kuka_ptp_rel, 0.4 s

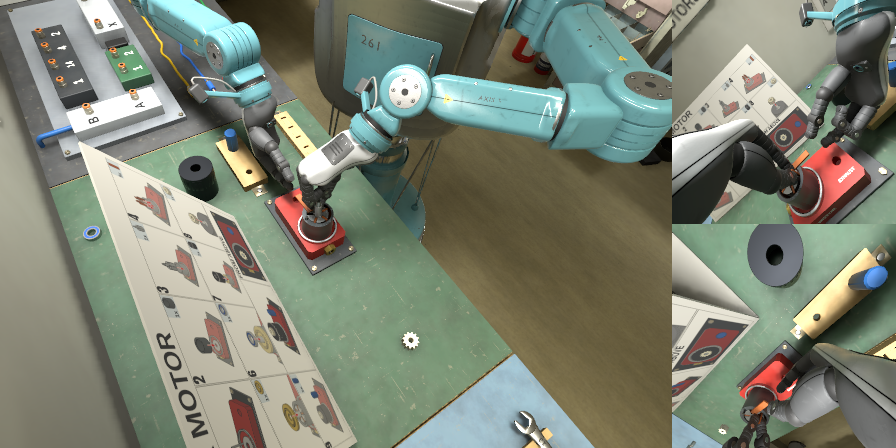R joints 83 48 -79 122 73 -53 -162, 503 -47 86, 50 84 -20, -18 -12 -97, 6, tips 15 32 125, 16 62 126, 6 44 75. L joints 107 30 -96 112 57 -59 60, 528 19 94, 9 -5 -99, -83 55 -11, 0, tips 15 -40 125, 16 -53 126, 7 -45 63. Torso joints 238. Base. Camera 879 171 621, -52 -17 -84, -42 91 8

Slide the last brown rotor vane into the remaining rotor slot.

R: PTP_REL {A1 -0.32, A2 -1.67, A3 -0.36, A4 -1.16, A5 -1.32, A6 0.21, A7 0.21}
R: GRIP(6.1)
L: GRIP(0.4)
